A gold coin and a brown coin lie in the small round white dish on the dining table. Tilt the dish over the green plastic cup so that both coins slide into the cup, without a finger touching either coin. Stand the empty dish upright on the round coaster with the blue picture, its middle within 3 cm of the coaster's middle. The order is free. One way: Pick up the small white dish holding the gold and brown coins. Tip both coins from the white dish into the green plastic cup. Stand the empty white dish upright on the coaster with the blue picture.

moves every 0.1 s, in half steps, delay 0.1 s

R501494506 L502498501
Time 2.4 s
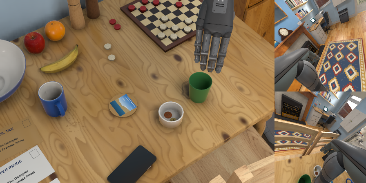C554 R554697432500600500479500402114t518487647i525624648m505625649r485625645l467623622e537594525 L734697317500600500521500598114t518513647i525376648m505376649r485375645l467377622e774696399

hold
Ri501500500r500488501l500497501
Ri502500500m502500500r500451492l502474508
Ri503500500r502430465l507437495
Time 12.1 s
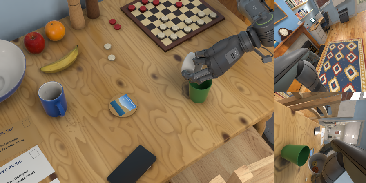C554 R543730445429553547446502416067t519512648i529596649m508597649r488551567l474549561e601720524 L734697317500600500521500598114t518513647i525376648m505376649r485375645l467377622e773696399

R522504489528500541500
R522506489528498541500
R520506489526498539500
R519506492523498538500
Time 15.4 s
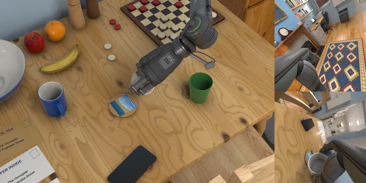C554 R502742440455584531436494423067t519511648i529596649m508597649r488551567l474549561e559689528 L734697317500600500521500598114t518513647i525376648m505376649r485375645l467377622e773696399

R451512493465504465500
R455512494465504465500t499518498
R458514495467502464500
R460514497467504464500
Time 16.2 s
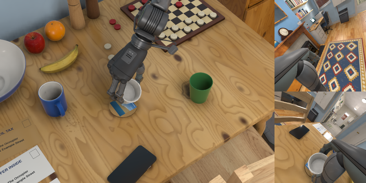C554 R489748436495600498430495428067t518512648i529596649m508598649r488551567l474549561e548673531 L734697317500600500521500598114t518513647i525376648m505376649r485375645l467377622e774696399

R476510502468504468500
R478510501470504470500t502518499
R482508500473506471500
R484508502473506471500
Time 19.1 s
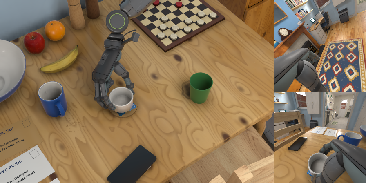C554 R483756435536583457425499434067t518512648i529596649m508597649r488551567l474549561e549678515 L734697317500600500521500598114t518513647i525376648m505376649r485375645l467377622e774696399

R505508503
hold
R502496501
hold
R502496501
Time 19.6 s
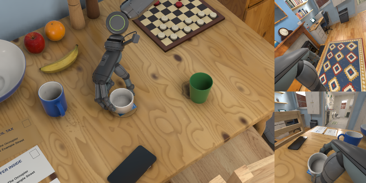C554 R484757435536583458425499434067t519512648i529596649m508597649r488551567l474549561e549679514 L734697317500600500521500598114t518513647i525376648m505376649r485375645l467377622e774696399

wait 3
R502494501t501517499m499492499
Rt500507500i500496500m500496500
R502492501t500499500i500501500m501500500
R504490501m500501500
Ri500501500
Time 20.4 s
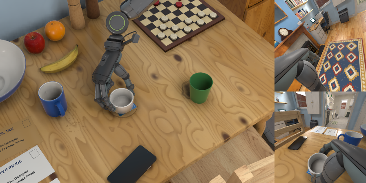C554 R483757435536583458425499434069t519510648i529597649m508598649r488551567l474549561e549679514 L734697317500600500521500598114t518513647i525376648m505376649r485375645l467377622e774696399

R502488501t501500500i500501500m500501500
R501476504t500499500i500502500m500502500
R497460507t500495500i500507500m500506500r500499502l500499502
R493434514t500491500i500510500m500509500r500497504l501497503
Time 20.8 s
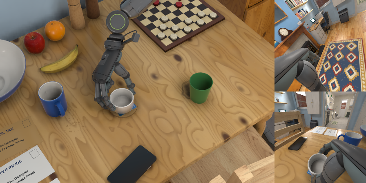C554 R484756435536583458424499434072t519509648i529599649m508600649r488551567l474549561e549678516 L734697317500600500521500598114t518513647i525376648m505376649r485375645l467377622e774696399

R486412520t500490500i500511500m500510500r500498507l501498506
R481400525t499490500i499510500m500510500r500499505l501499504
R480400527t499495500r500500503l500500503
R482414527r500500502l500500502
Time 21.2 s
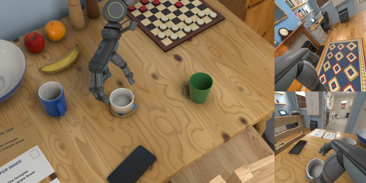C554 R481744437536583458424499435095t518498648i529611649m508611650r488548573l475547566e545670524 L734697317500600500521500598114t518513647i525376648m505376649r485375645l467377622e774696399

R485430524i500501500r500500502l500500502
R490454517500498500500r500500502l501500502
Rr500500502l501500502
Rr500500502l500500502
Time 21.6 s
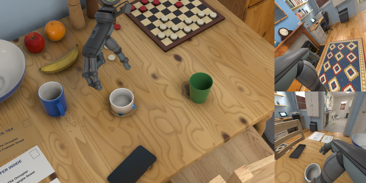C554 R478732441536583458425499434100t518496648i528614649m508614650r488548575l474547568e542661529 L734697317500600500521500598114t518513647i525376648m505376649r485375645l467377622e774696399

Rr500500502l500500502
hold
Rr500499501
hold
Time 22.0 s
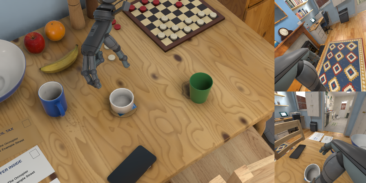C554 R478731441536583458425499434100t517496648i528615649m508614650r488548578l474547571e542660529 L734697317500600500521500598114t518513647i525376648m505376649r485375645l467377622e774696399

hold
hold
hold
hold
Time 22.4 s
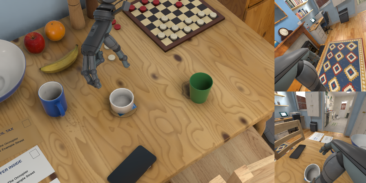C554 R478731441536583458425499434100t517496648i528615649m508614650r488548578l474547571e542660529 L734697317500600500521500598114t518513647i525376648m505376649r485375645l467377622e774696399

hold
hold
hold
hold
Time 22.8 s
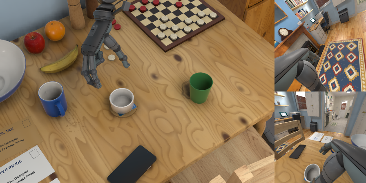C554 R478731441536583458425499434100t517496648i528615649m508614650r488548578l474547571e542660529 L734697317500600500521500598114t518513647i525376648m505376649r485375645l467377622e774696399

done
